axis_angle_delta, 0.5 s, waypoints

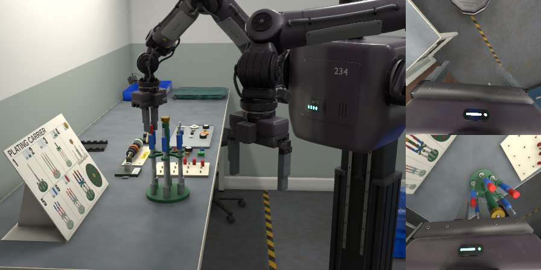R 273 -557 247, 0 0 -100, -100 -8 0, 21. L 506 77 315, 0 0 -100, 0 100 0, 110. Base. Camera 1198 642 659, -67 -69 -28, -72 70 -1

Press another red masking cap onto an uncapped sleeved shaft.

right position: -0.3 -0.3 1.7; rotation: -0.25 0.18 -0.95 0.6; gripper: 2.1
left position: 0.0 0.0 0.0; rotation: -0.76 -0.65 -0.01 0.1
